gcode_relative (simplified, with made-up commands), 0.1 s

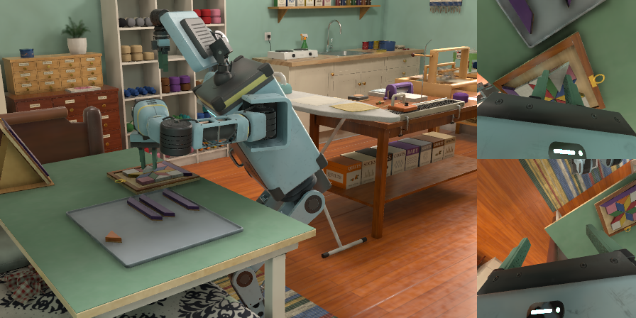R 293 -403 1196, 0 0 -100, 0 100 0, 110. L 436 73 904, 0 0 -100, 92 -38 -1, 30. Base. Camera 646 1889 1455, -28 -92 -28, -96 29 -1

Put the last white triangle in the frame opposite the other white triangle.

T2 G91 G1 X0.3 Y-25.4 Z0.1 A-0.1 B0.3 C-7.1 S27.0
